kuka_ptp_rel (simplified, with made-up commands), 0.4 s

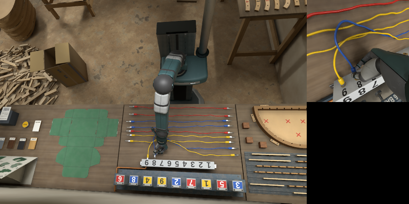R joints 11 49 111 -8 -127, 599 -146 39, 60 -61 -53, -1 65 -76, 2, tips 14 34 125, 17 57 126, 7 45 62. Torso joints 700. Base. Camera 755 30 1388, -37 -14 -92, -5 99 -14

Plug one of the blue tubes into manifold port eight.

PTP_REL {A1 -0.19, A2 0.62, A3 -1.87, A4 1.29, A5 0.17}
GRIP(0.0)
SET_thumb({thumb_x 0.0, thumb_y 8.6, thumb_z -4.4})
SET_index({index_x 1.2, index_y -8.4, index_z -4.4})
